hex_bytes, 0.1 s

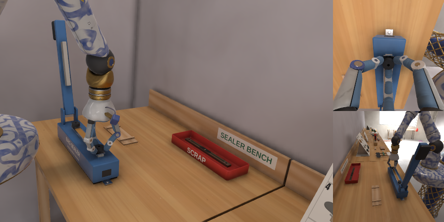R -163 400 776, -1 100 0, -99 -1 -14, 25, tips 0 -21 146, 18 11 146, -17 10 146. Base. Camera 490, 3 33 94, 100 -9 0

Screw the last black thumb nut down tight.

8008008008017F8896D948007C780183A817802800800800800800800
